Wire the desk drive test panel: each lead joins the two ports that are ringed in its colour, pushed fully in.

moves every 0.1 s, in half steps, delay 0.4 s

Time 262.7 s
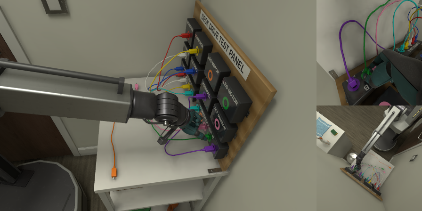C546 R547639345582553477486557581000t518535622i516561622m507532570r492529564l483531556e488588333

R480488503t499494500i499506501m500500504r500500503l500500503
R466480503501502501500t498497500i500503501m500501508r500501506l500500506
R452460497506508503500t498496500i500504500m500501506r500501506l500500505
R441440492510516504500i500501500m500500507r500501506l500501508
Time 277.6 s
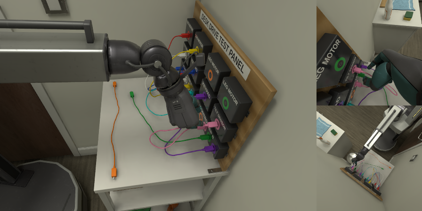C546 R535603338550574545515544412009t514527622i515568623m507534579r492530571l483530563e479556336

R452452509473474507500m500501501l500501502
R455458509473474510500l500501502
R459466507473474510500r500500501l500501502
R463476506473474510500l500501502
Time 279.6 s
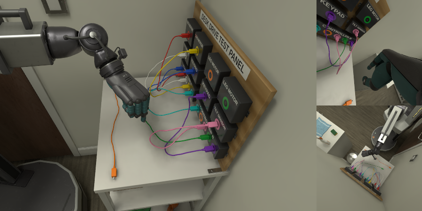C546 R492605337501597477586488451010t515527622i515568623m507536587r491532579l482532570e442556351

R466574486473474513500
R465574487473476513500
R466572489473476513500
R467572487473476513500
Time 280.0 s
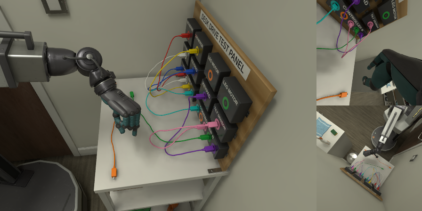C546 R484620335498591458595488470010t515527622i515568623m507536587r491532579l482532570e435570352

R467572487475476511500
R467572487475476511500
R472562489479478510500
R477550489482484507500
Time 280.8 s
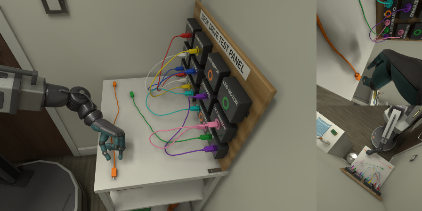C546 R470650328507566426600501510010t515527622i515568623m507536587r491532579l482532570e420599352

R504504484500498500500
R506510472500496500500
R506518469
R504522473501498501500
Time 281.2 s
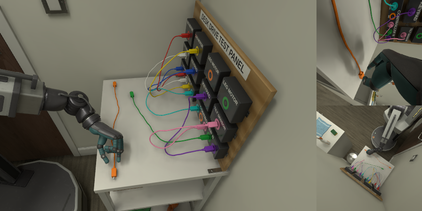C546 R468652328508564424599503513010t515527622i515568623m507536587r491532579l482532570e418603351

R504522482500498500500
R503518492
R501512496
hold
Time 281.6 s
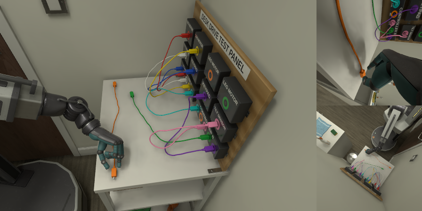C546 R469655323509564424599503514010t515527622i515568623m507536587r491532579l482532570e418605348

hold
R501500499t500501501i500497500
Rt500504500i501494499
Rt500508500
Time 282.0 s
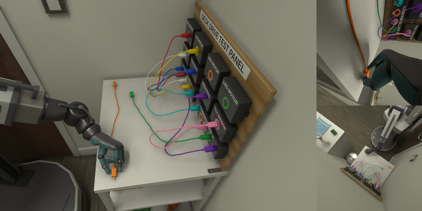C546 R469658321510564424599502515010t515527622i515568623m507536587r491532579l482532570e418608346

Rt500505500
Rt500504500i500498500
Rt501502499i500502500
Rt501508497i500496499m500499497r500499496l501500498
Rt502513495i502490498m500498496l502499496
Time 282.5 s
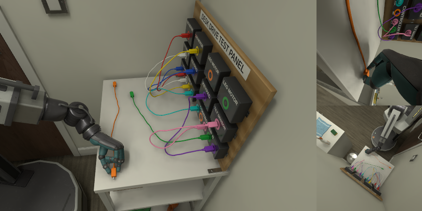C546 R470658321510564424599502515002t515532622i516562622m507536587r491532579l482532570e418608346

Ri502488497m500498496r500499496
Rt501511496i502487497m500498496r500499496l502499496
Rt501513496i502485496m500498496r500499496l501499496
Rm500499496r500499496
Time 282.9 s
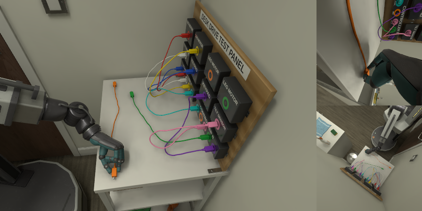C546 R470658321510564424599502515000t515535621i516563622m507536585r491531577l482532569e418608346

Rm500499496r500499496l501500496
R501498499m500499496r500499496l501500496
R501488499m500499496r500499496
R503476500500498503500m500499496r500499496l500500497
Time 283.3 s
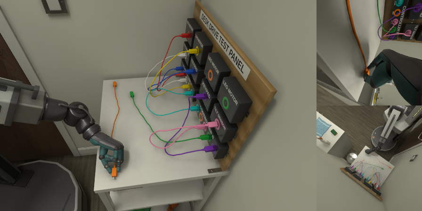C546 R470658321510564424599502515000t515535621i516562622m507533580r491530573l483531563e418608346

R508466508497488506500m500499496r500500496
R517460520494478508500m500500496r500500496
R524454527492472511500
R527450530490468513500m500501498r500500496
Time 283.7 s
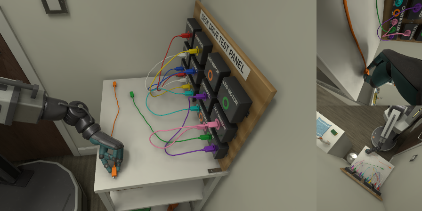C546 R470656321510564424599503515000t515535622i516562622m507532575r491529569l484530559e418607346

R527448532490464513500
R527450532490464513500
R528450531490466513500
R527452530489466511500
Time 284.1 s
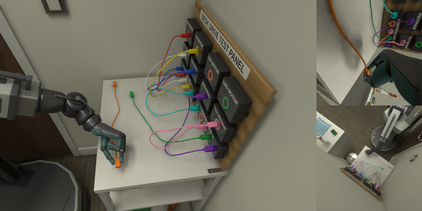C546 R473647326518561423595511531000t515535622i516562622m507532571r492529566l483530557e419599346

R527454530489464511500
R527454530487464510500
R530456530487464510500
R530458530487464510500
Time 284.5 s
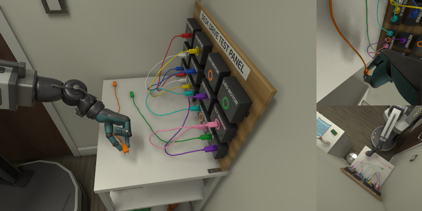C546 R480637333532558425582522552000t515535622i516562622m507533571r492529565l483530556e421589347

R531460525487464510500
R533462524487464510500
R535466524489464508500
R535470524487462507500
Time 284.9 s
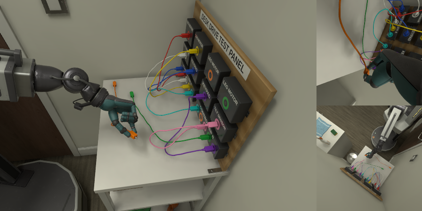C546 R486627341546554430564534569000t515535622i516562622m507533571r492529565l483530556e424580348

R538478521487462507500
R541484518489464508500
R547494516489464508500
R551506517490462507500
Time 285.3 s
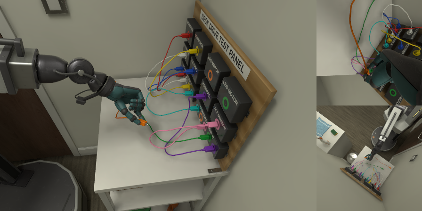C546 R493619347560552439542544579000t515535622i516562622m507533571r492529565l483530556e430573348

R557524517493462507500
R562540517493462507500
R565556517494464508500
R564566515497468508500
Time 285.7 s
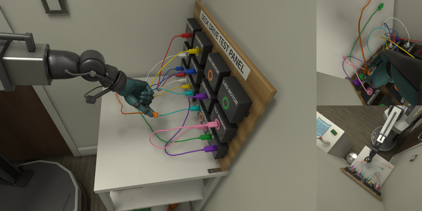C546 R502617352571551452518553583000t515535622i516562622m507533571r492529565l483530556e439569347

R555562513501472507500
R547552510500478506500
R544530507500488503500
R547510507
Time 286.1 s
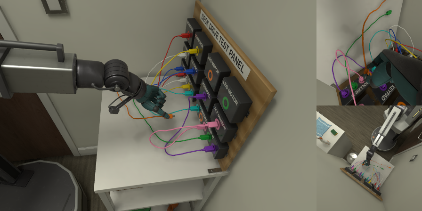C546 R515626357579554470493557582000t515535622i516562622m507533571r492529565l483530556e454574345

R548502508
R548502511
R547506516
R542510520
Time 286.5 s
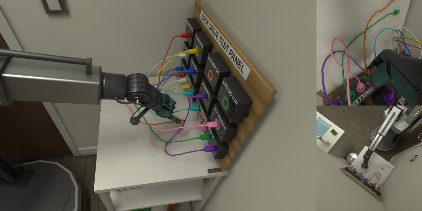C546 R526635360580556480480556580000t515535622i516562622m507533571r492529565l483530556e468582344

R531514523t502516494m500500499
R520516523
R510510516
hold
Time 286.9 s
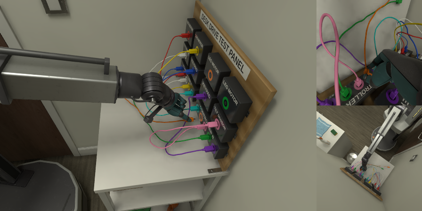C546 R536637363580557480480556580000t515535622i516562622m507533571r492529565l483530556e478583346

hold
hold
R503500500500502503500
R506500503
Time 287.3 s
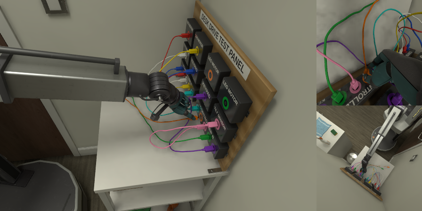C546 R539639367580556480481556580000t515536622i516562622m507533570r492529565l483530556e483586351

R507500504
R508500500500502500500
R507498499
R506498497
hold
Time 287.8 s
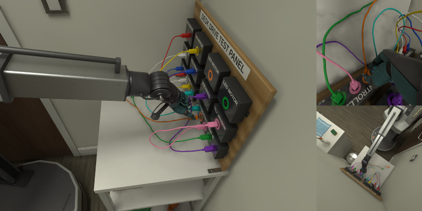C546 R540639368579557479481556581000t515536622i516562622m507533570r492529565l483530556e484586351

R501500499
hold
hold
R504500499501502496500t502519492i502482494m500500501
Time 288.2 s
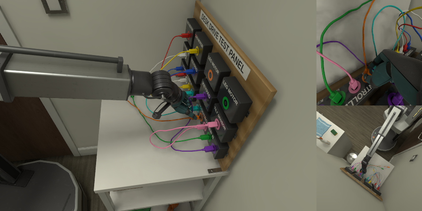C546 R541639368579557479481556581000t515536622i516562622m507533570r492529565l483530556e485586352

R510500499501504493500t504531485i505470488m500500502r500501499l501501502
R511500497t506538478i508462482m500500501
R514500497t506537477i508461481l501500501
R516500496m500500499r500500498
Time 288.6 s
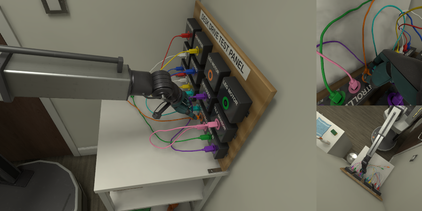C546 R541639368579557479481556581000t515536622i516562622m507533570r492529565l483530556e485586352

R518500496
R520500494
R520500494
R518502496
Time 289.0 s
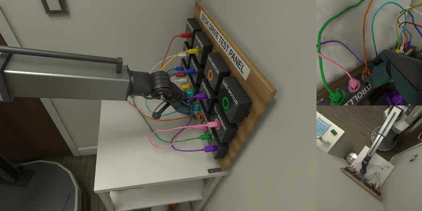C546 R542639368580555478484556581000t516538621i516563622m507533571r492529565l483531557e485587352

Rt501532481m500500499
hold
hold
R518500490
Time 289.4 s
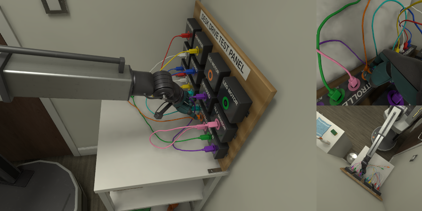C546 R543639368580555478484556581000t520541619i515564622m507533571r492529565l483531556e487587352

R523498489
R521498490
hold
hold
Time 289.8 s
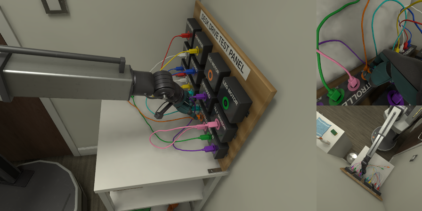C546 R544639368580555478484556581000t521541620i515565623m507533570r492529565l483531556e487587352

R511502497
R507504501t500529481
R507504501t497520489i506465488m500500503r500500502l500501504
R508504500t494501499i502485497m500500508r500499506l500500505
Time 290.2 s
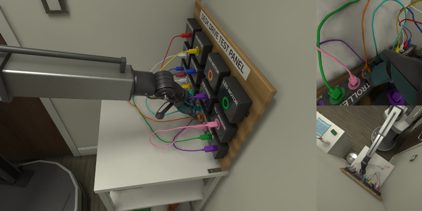C546 R544638368580556478483556581000t522544619i515566623m507533570r492529565l484531556e488586352

Rt493487502i500499500m500502510r499501510l500500511
Rt492487502i500503500r499502507l499501512
Rt493488501m500501504r499502505l499502510
Rt497493501i500504500m499502507r500501503l499502508
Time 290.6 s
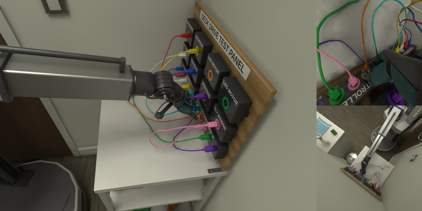C546 R544639368580555478484556581000t522542619i515566623m507533570r492529565l483531557e487587352

R503502497500502500500t500499500r500501502l499502506
R500502497m499502506l499502506
R489502497t501502500i499501500m500503505
R476500496m500503504l500502503
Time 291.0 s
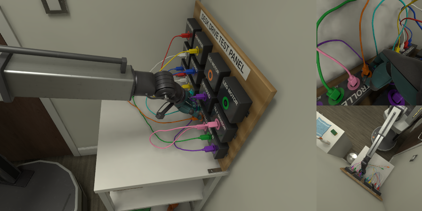C546 R545639368581555478484556581008t514527622i515567623m507534580r491531576l483532568e487587352

R472496492i499500500m500501501
R475494489i500499500m500499499l501500500
R484496490l501499498
hold
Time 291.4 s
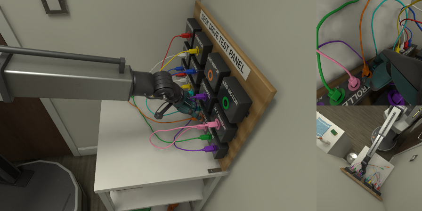C546 R543639368581555477485556581010t515528622i515569623m506537588r491532579l481533573e486587352

Ri500498500l501499498
Rm500500499
R499498499l501500499
R496498493
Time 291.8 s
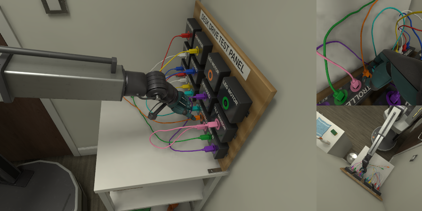C546 R539638366580555477485556581010t515528622i515568623m506537588r492532578l481533573e481586351

R494498486
R499498487
R506498494
R510498499
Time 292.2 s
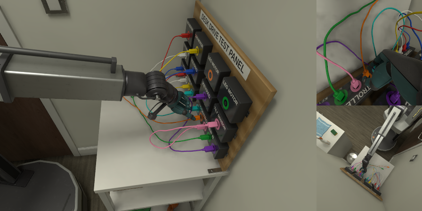C546 R539638366580555477485556581009t515528622i515568623m506536587r492532578l481532571e481586351

R510498499
R513496499
R516494499
Ri499500500
